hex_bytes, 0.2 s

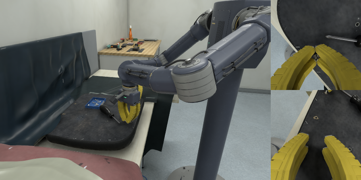R -3 468 954, 1 64 -77, -100 -3 -4, 31. L -29 472 740, -3 100 -4, -79 0 61, 0. Camera 563, 0 39 92, 100 -1 0

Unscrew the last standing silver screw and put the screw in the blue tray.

800800800800800800BA87ED7AE7F28567F3254FFF
